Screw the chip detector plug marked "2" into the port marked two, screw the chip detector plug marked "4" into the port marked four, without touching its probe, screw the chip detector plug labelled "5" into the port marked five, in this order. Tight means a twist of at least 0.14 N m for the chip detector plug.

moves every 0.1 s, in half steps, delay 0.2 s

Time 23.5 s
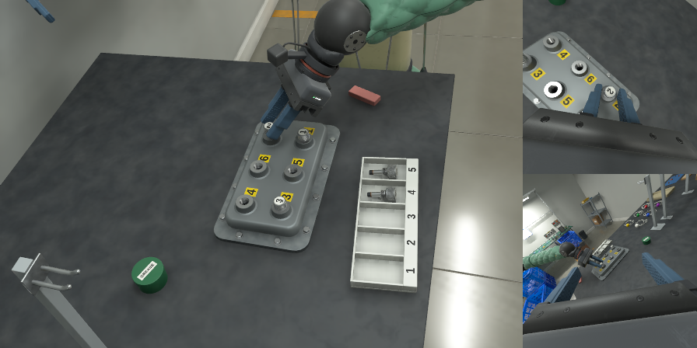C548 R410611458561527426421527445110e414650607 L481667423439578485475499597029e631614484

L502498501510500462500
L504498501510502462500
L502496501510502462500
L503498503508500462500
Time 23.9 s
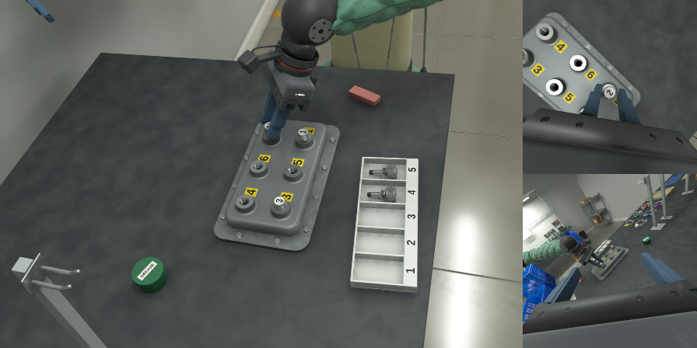C548 R410611458561527426421527445110e414650607 L481667423462592490475500597029e621608477

L503498503508500462500
L505498503508500462500
L502494501510488466500
L502494501507446481500
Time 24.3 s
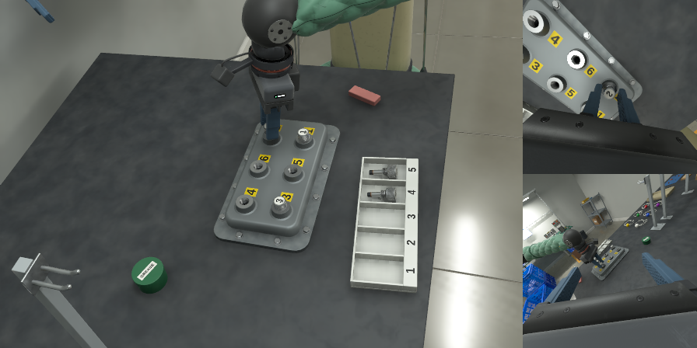C548 R409611458561527426421527445110e414650607 L482668423488599497476500597029e609601471

L502496501502408493500
L507500502499392498500
L502498501500388500500
R502496501 L502498501500390500500
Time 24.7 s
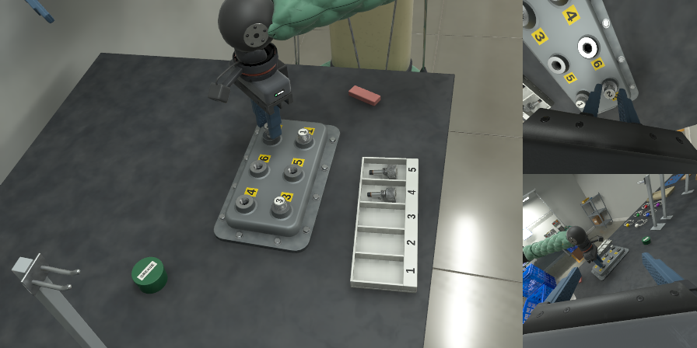C548 R409611458561527426421527445110e414650607 L482667423500600500436500577029e600601469

L501498502500390500500
L501498502500388500500
L502498501500402500500
L504498501500442500500
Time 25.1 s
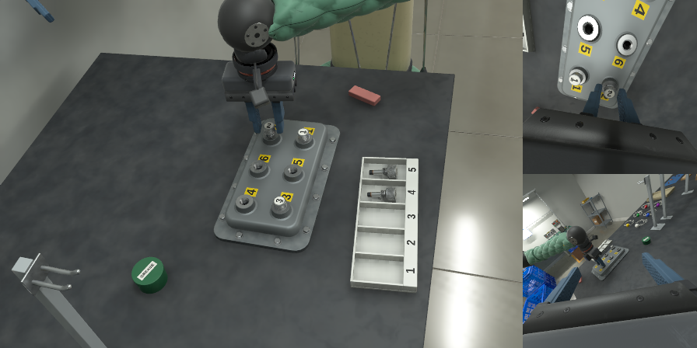C548 R409611458561527426421527445110e414650607 L482668423500600500400500507029e598608473

L502496501
hold
hold
L502498501498500501471
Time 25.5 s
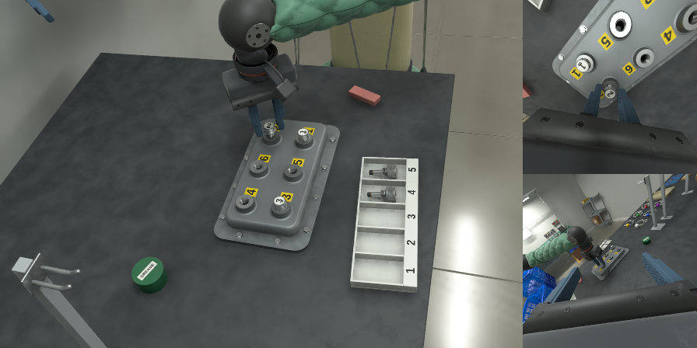C548 R409611458561527426421527445110e414650607 L482668423500600500404500471029e597612476

hold
hold
hold
L502496501500514500500
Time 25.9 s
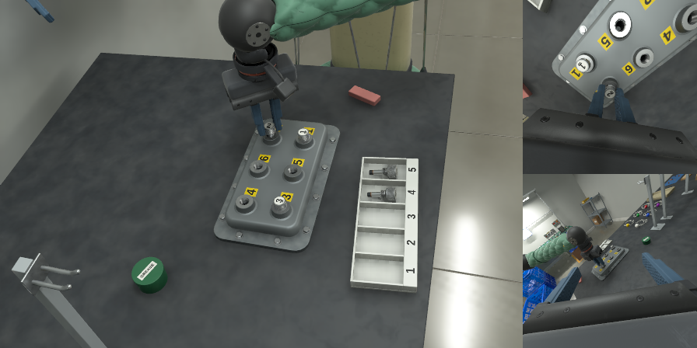C548 R409611458561527426421527445110e414650607 L482668423500600500404500471019e598612476

L502496499500554500500e487486491
L502496499500592500500
L502496499500610500500
L502496499500612500500
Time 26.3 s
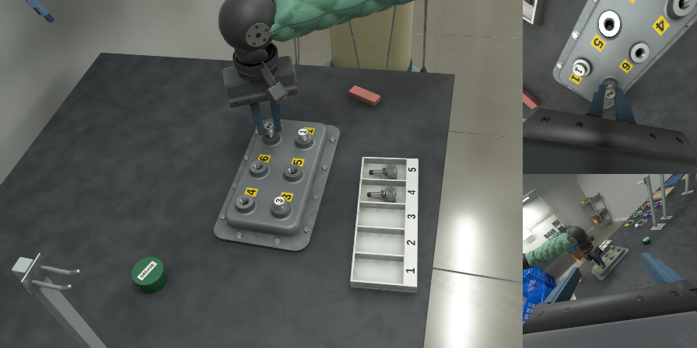C548 R409611458561527426421527445110e414650607 L482668423500600500400500496019e598611476

L502496499498612501500
L502496499498612501500
L502496499498612501500
L500496500500614500500
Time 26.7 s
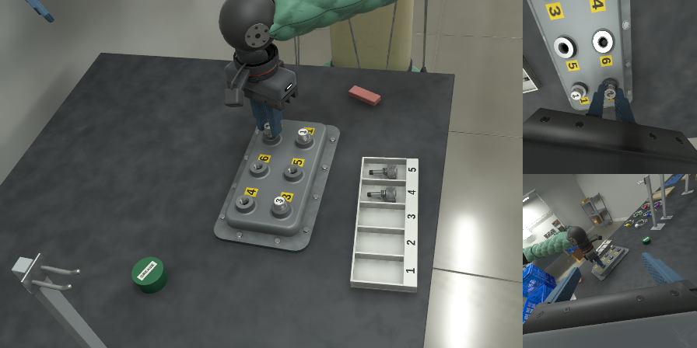C548 R409611458561527426421527445110e414650607 L482668423500600500427500569019e600603471

L500496500500612500500
L500496500498614501500e488478487
L500496500499612502500
L501496502501612502500
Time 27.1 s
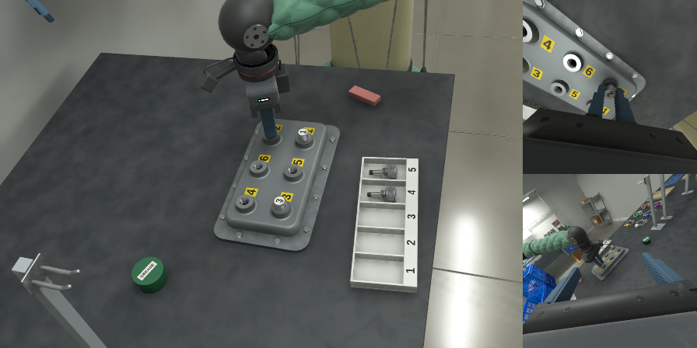C548 R409611458561527426421527445110e414650607 L482668423500600500499500600019e600596467

L501496502501612502500
L501496502500614500500
L501496502500612500500
L501496502500612500500
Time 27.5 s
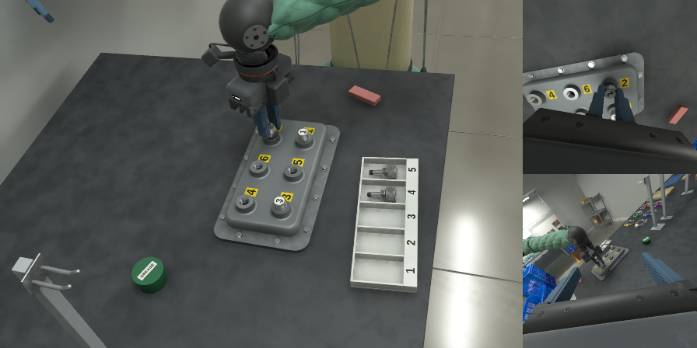C548 R409611458561527426421527445110e414650607 L482668423500600500572500569019e600590464

L501496502500612500500
L501496502500610500500
L503496503500612500500
L503496503500612500500
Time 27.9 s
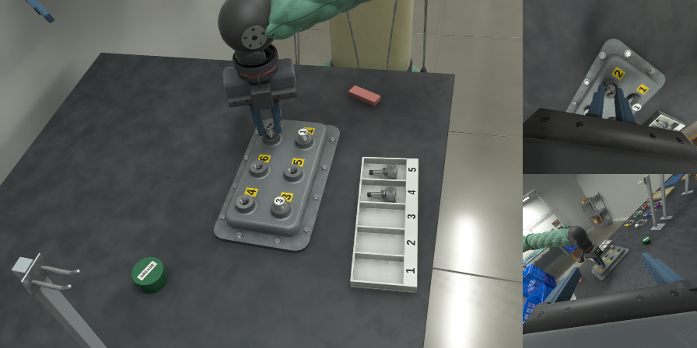C548 R409611458561527426421527445110e414650607 L482668423500600500600500496019e600585462

L503496503500610500500
L503496503500598500500
L502496501502558499500
hold
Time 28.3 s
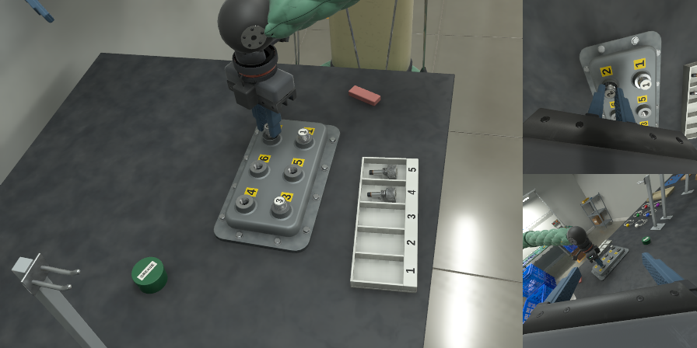C548 R409611458561527426421527445110e414650607 L482668423500600500567500425019e599579460

L502496501500502500500
hold
L502496501500500500510
hold
hold
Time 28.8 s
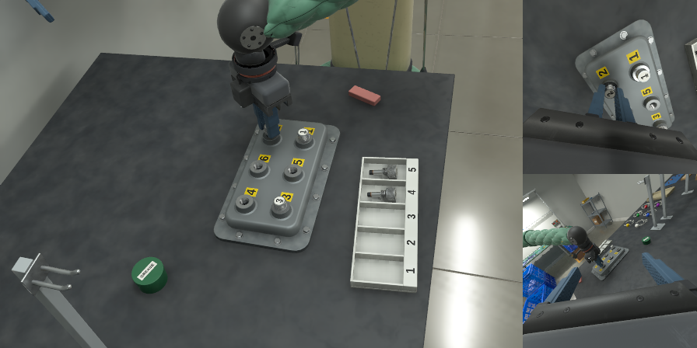C548 R409611458561527426421527445110e414650607 L482668423500600500554500416019e599578459

hold
L502498501500486500500
L502498501500444500500
L502498501500406500500e489532511
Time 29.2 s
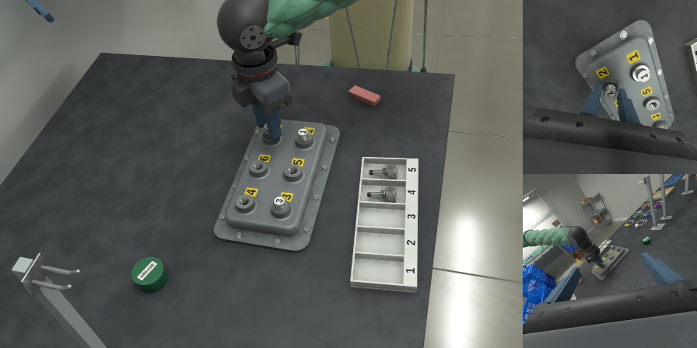C548 R409611458561527426421527445110e414650607 L482668423501600500554500416029e599578459

L502498501500390500500
L505498503500386500500
L502496501498386501500
L502496501498386501500
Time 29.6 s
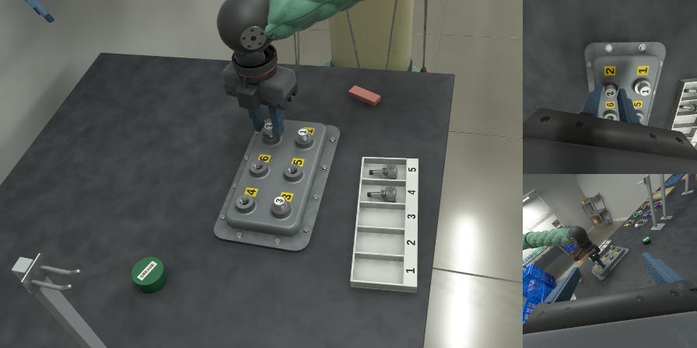C548 R409611458561527426421527445110e414650607 L482668423501600501591500458029e599582461

L502498501500384500500
L502498501500386500500
L501498502500386500500
L502498501500384500500
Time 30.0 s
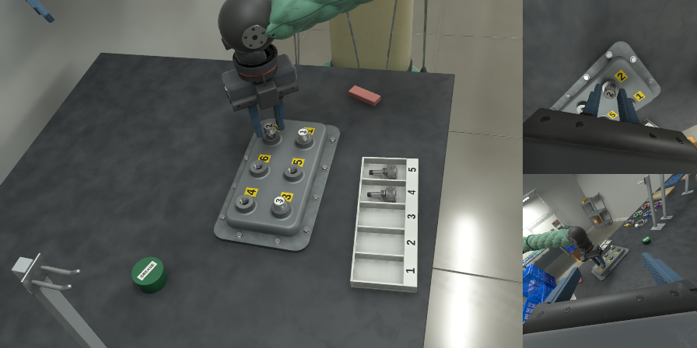C548 R409611458561527426421527445110e414650607 L482668423500600501592500539029e600587463

L502496501498384501500e488536516
L502498501498384501500
L502498501500386500500
L502498501500386500500
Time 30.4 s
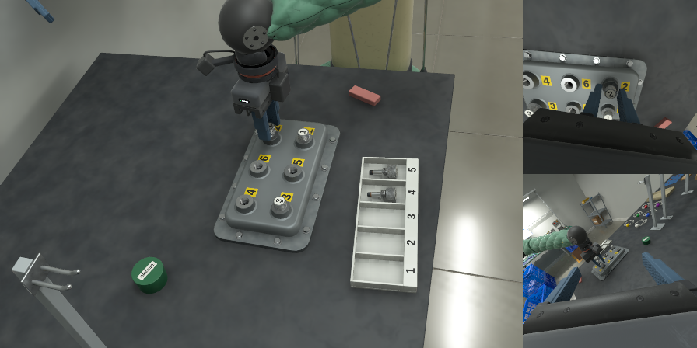C548 R409611458561527426421527445110e414650607 L482668423500600500533500594029e600593465

L502496501500388500500
L502498501498384501500
L502496501498386501500e479540522
L502498501500384500500
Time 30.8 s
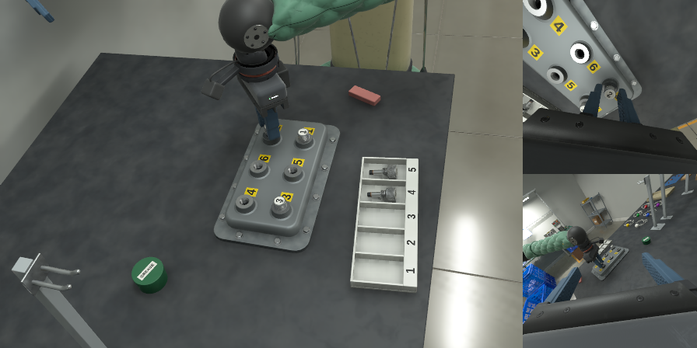C548 R409611458561527426421527445110e414650607 L482668423500600500452500588029e600599469

L502498501500384500500
L502498501500386500500
L502498501500388500500
L502496499500386500500
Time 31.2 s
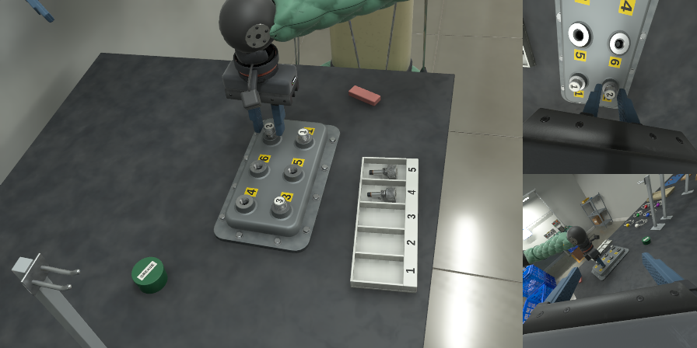C548 R409611458561527426421527445110e414650607 L482668423500600500403500523029e599607473

L502498501499384498500
L501498504499384498500e467542530
L503498503500386500500
L502498501500384500500
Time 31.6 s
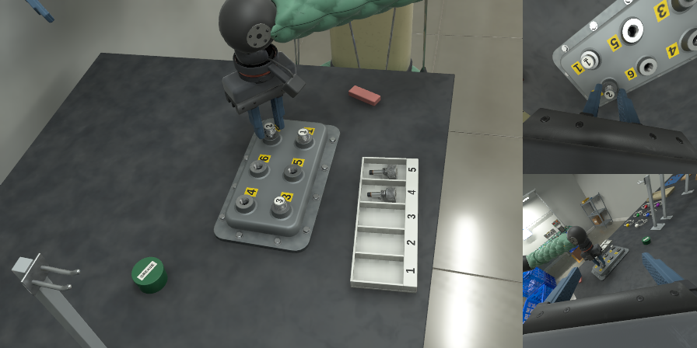C548 R409611458561527426421527445110e414650607 L482668423500600500417500444029e596614478

L502496499500386500500
L502498501499398498500
L503498503499440498500
L502496501498478501500
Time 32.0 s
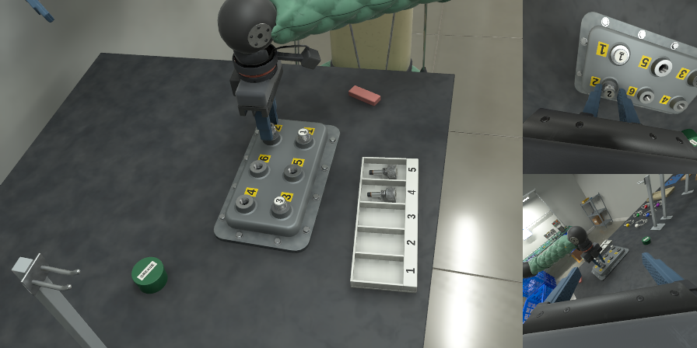C548 R409611458561527426421527445110e414650607 L482668423500600501486501401029e592623485

hold
hold
hold
hold
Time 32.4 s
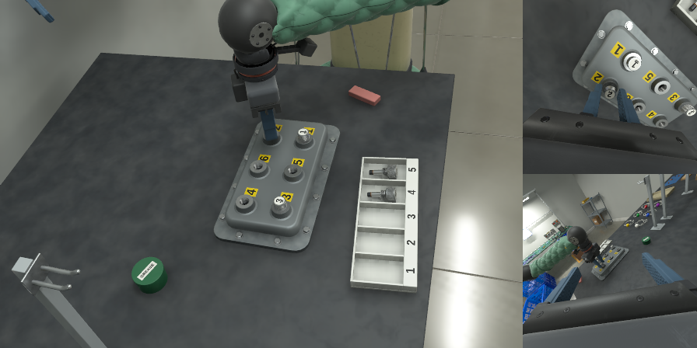C548 R409611458561527426421527445110e414650607 L482668423500600500513500401029e591626487

L502498499
hold
hold
L502496501500500500471
hold
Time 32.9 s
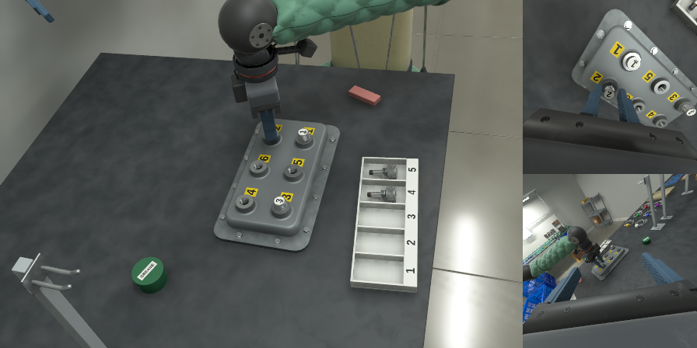C548 R409611458561527426421527445110e414650607 L482668423500600500512500401029e590626487

hold
hold
L502496499500502500500
L502498499500534500500
L502498499500578500500
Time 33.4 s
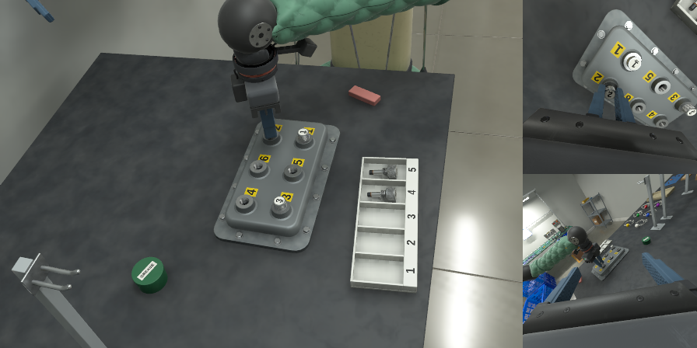C548 R409611458561527426421527445110e414650607 L482668423500600500512500401018e590626487

L502498499500606500500
L504498499500614500500e506460467
R502498501 L502498499500616500500
L502498499500618500500
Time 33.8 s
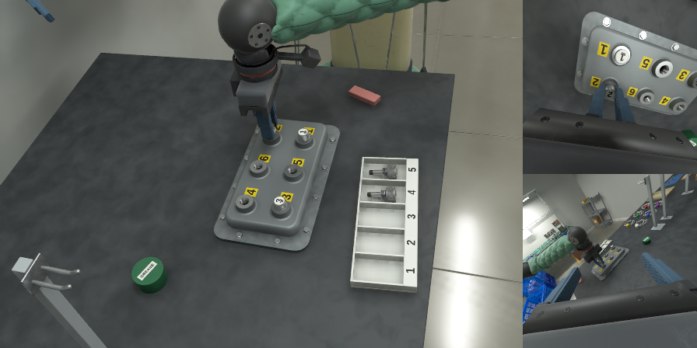C548 R410611458561527426421527445110e414650607 L482668423500600500467500405019e593621483

L502498499500618500500
L502498499498618501500
L502498499498616501500
L502498499498618501500
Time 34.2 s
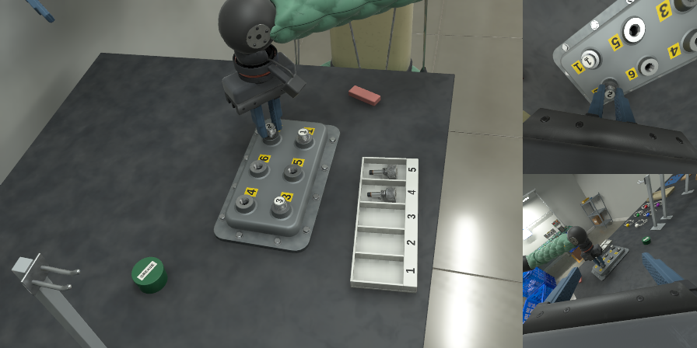C548 R410611458561527426421527445110e414650607 L482668423500600500408500461019e597613477

L502498499500614500500
L502498499500616500500e493470481
L502498499498618501500
L502498499498616501500
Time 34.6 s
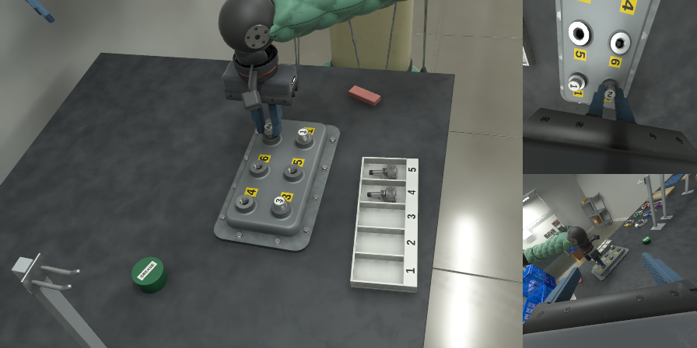C548 R409611458561527426421527445110e414650607 L482668423500600500409500541019e599604471

L502498499501616502500
R502496501 L502498499501616502500
L502498499498616501500
L502498499498616501500
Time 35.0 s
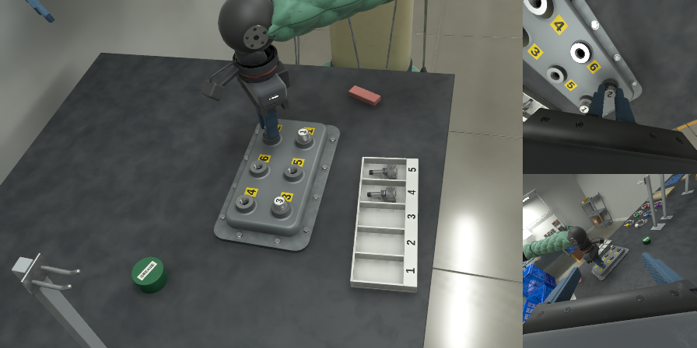C548 R410611458561527426421527445110e414650607 L482668423500600500471500596019e600597468

L502498499500616500500
L502498499500616500500
L502498499500616500500
L502498499500616500500e486484493
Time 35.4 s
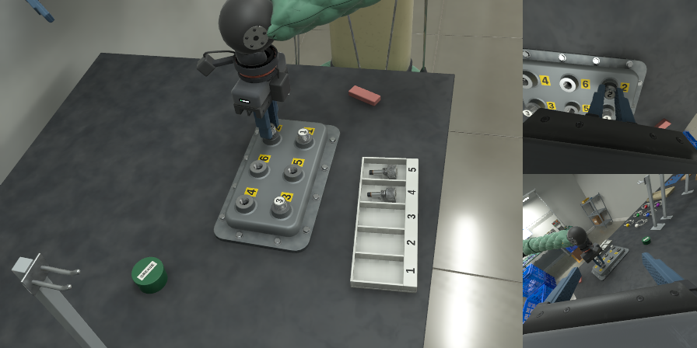C548 R409611458561527426421527445110e414650607 L482668423500600500550500586019e600591464

L502498499501616502500
L502498499500616500500
L502498499500616500500
L502498499500618500500
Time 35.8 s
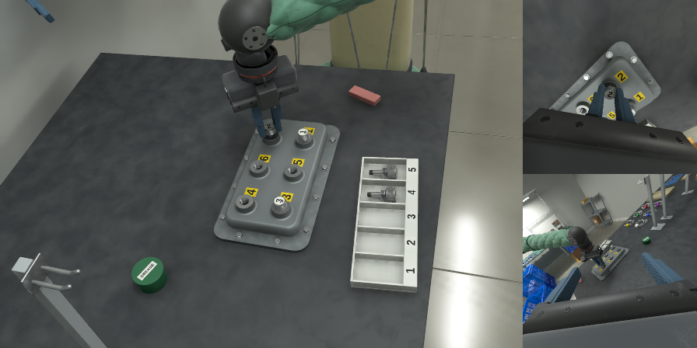C548 R409611458561527426421527445110e414650607 L482668423500600501598500520019e600586462

L502498499498616501500
L502498499498616501500
L502498499500582500500
L502496499500540500500
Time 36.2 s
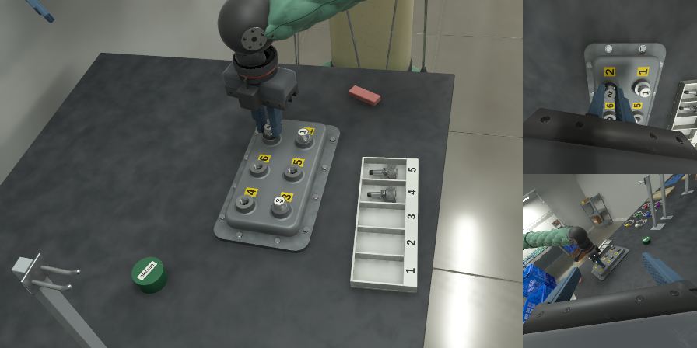C548 R409611458561527426421527445110e414650607 L482668423500600501581500441019e599581460

hold
hold
L502496499501500502510
hold
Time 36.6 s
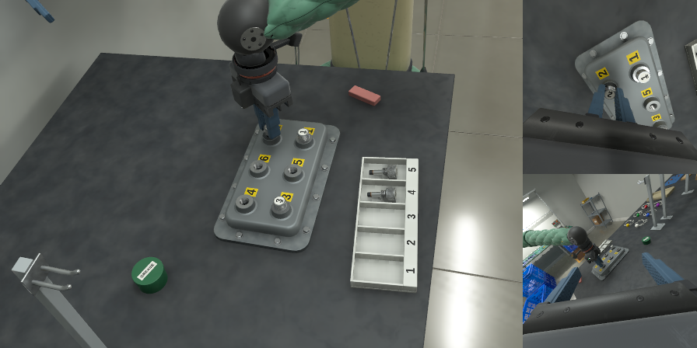C548 R409611458561527426421527445110e414650607 L482668423501600501554500416019e598578459

hold
hold
L502496501498498501500
L502496501498468501500
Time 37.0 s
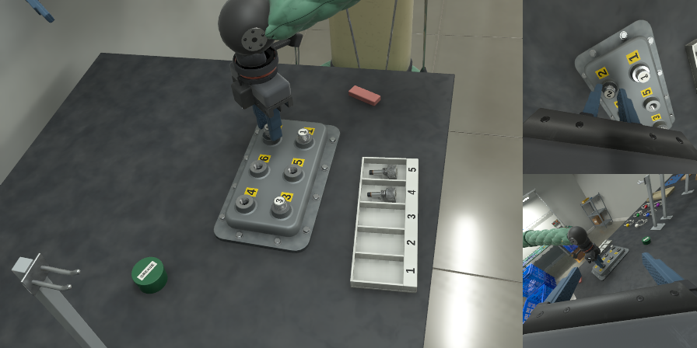C548 R409611458561527426421527445110e414650607 L482668423500600501554501416029e599578459

L502498501500424500500
L502498501500394500500
L502498501500386500500
L502498501500384500500
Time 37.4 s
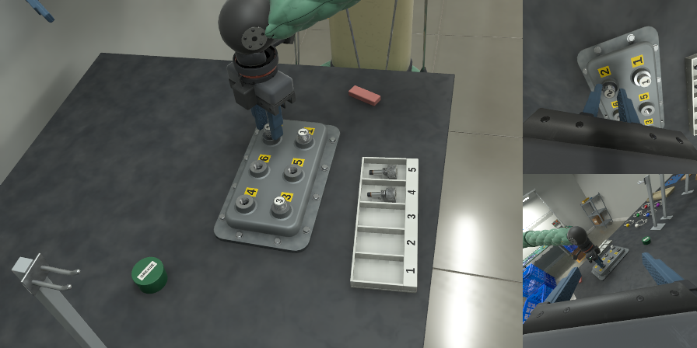C548 R409611458561527426421527445110e414650607 L482668423500600500573500432029e599580460

L502498501500384500500
L501496502500384500500e490536515
L503498503500384500500
L502498501500386500500
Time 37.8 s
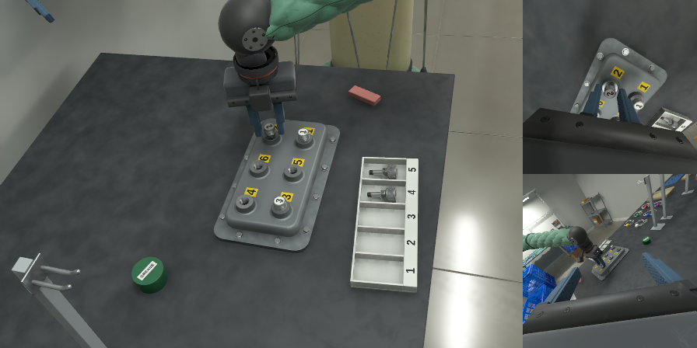C548 R409611458561527426421527445110e414650607 L482668422500600500600500508029e600584461

L502498501498386501500
L502498501498384501500
L503498503500384500500
L502496501500386500500
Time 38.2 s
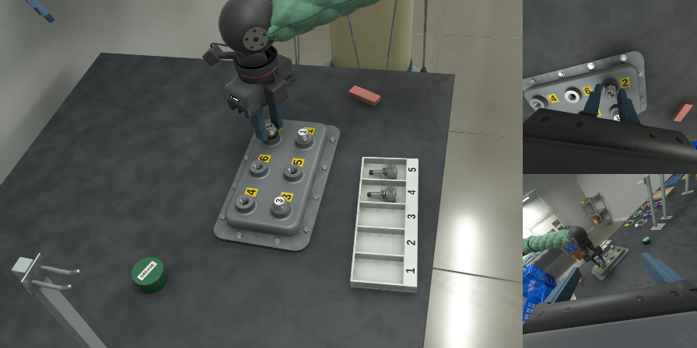C548 R409611458561527426421527445110e414650607 L482668422500600500561500579029e600590464

L502496501500384500500
L502498501500386500500
L502498501500386500500e480540520
L502498501498386501500
